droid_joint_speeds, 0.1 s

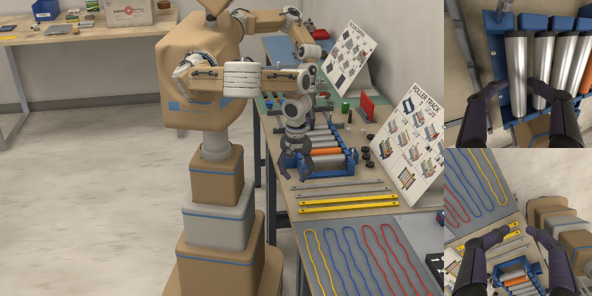R joints 119 47 -125 119 -69 10 -12, 342 -327 186, 0 0 -100, -98 18 0, 27, tips 0 -22 146, 0 21 147. L joints 83 53 -113 112 -45 -9 -110, 344 244 54, 10 -32 -94, 28 -90 34, 30, tips 0 23 146, 0 -23 146. Torso joints 575. Base. Camera 458 -1535 995, -23 83 -50, 97 24 -5

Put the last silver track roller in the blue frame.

[0.00, 0.00, 0.00, 0.00, 0.00, 0.00, 0.00, 0.78, 0.000, 0.000, 0.000, 0.000, 0.000, 0.000, 0.00, 0.00, 0.00, 0.00, 0.00, 0.00, 0.00, 0.72, 0.000, 0.019, 0.002, 0.000, -0.019, 0.002, 0.000, 0.000, 0.000, 0.00]
